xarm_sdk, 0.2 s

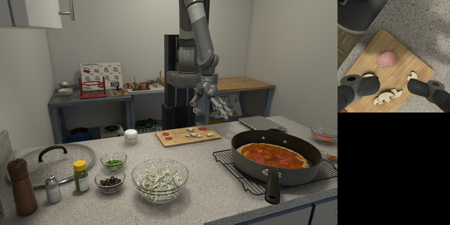R 405 -35 1009, 2 0 -100, 79 62 2, 38, tips 0 -31 158, 30 125 157, 0 30 160, -30 124 157. Base. Camera 1430 -557 1415, -90 28 -33, 30 95 0
arm.set_servo_cartesian([405.3, -35.0, 1008.7, 178.9, 0.6, 128.2])
arm.set_gripper_position(211)
arm.move_thumb(0.0, -31.5, 157.8)
arm.move_index(30.3, 124.7, 157.0)
arm.move_middle(0.0, 29.5, 160.0)
arm.move_ring(-30.3, 124.2, 156.9)
base.move(0.0, 0.0, 0.0)

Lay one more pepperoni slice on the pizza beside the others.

arm.set_servo_cartesian([393.0, -35.6, 987.0, 179.8, 0.2, 128.6])
arm.set_gripper_position(212)
arm.move_thumb(0.0, -31.8, 157.9)
arm.move_index(30.3, 124.6, 157.0)
arm.move_middle(0.0, 30.1, 159.9)
base.move(0.2, 0.0, 0.0)
